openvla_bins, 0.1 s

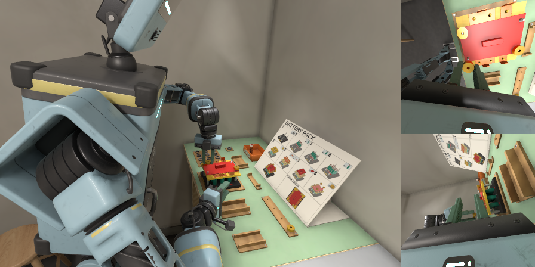R 93 202 789, 54 -34 77, 0 92 40, 28. L 33 121 947, 1 92 40, 98 7 -19, 25. Base. Camera 633, 0 -92 -40

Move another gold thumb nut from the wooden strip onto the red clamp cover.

128 128 128 128 128 128 66 128 137 131 128 128 128 34 128 128 128
